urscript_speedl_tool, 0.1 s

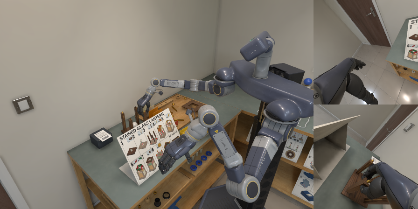R -123 776 1236, -2 100 -2, -80 -3 -60, 15, tips 16 32 124, 24 63 125, 7 63 125, -10 43 56, -22 42 51. L 48 600 582, 0 100 0, 97 0 26, 96, tips 15 12 123, 21 -106 124, 4 -106 125, -13 -107 122, -28 -104 102. Base. Camera 963, -2 49 87, 100 4 0

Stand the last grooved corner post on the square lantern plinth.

speedl(in_tool([-0.002, -0.001, 0.023, 0.00, 0.00, 0.00]), a=5) # right
rq_move(253) # right
set_thumb([0.000, 0.000, 0.000]) # right
set_index([0.000, 0.000, 0.000]) # right
set_middle([0.000, 0.000, 0.000]) # right
set_ring([0.000, 0.000, 0.000]) # right
set_little([0.000, 0.000, 0.000]) # right
speedl(in_tool([0.000, 0.000, 0.000, 0.00, 0.00, 0.00]), a=5) # left
rq_move(0) # left
set_thumb([0.000, 0.000, 0.000]) # left
set_index([0.000, 0.000, 0.000]) # left
set_middle([0.000, 0.000, 0.000]) # left
set_ring([0.000, 0.000, 0.000]) # left
set_little([0.000, 0.000, 0.000]) # left
set_base([0.000, 0.000, 0.00])
